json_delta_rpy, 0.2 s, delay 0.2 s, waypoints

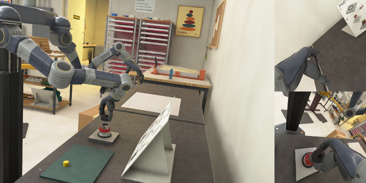R 466 56 862, 0 0 -100, -81 58 0, 48, tips 15 14 124, 24 77 125, 6 77 125, -10 42 56, -22 42 51. L 482 437 1003, 0 0 -100, -100 0 0, 96, tips 15 12 123, 21 -106 124, 4 -106 125, -13 -107 122, -28 -104 102. Base. Camera 911 -1114 1286, -24 95 -21, 96 26 11

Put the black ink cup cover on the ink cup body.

{"right": {"position": {"x": -0.1, "y": -0.4, "z": -4.6}, "rotation": {"roll": 0.0, "pitch": -0.2, "yaw": 0.1}, "grip": 0.35, "thumb": {"thumb_x": 2.2, "thumb_y": 29.2, "thumb_z": -6.9}, "index": {"index_x": -1.9, "index_y": -15.8, "index_z": -3.0}, "middle": {"middle_x": -0.1, "middle_y": -15.7, "middle_z": -4.1}, "ring": {"ring_x": 0.7, "ring_y": -0.4, "ring_z": 0.3}, "little": {"little_x": 0.4, "little_y": 0.0, "little_z": -0.1}}, "left": {"position": {"x": -0.7, "y": -0.4, "z": 0.5}, "rotation": {"roll": 0.1, "pitch": -0.1, "yaw": 0.0}}}
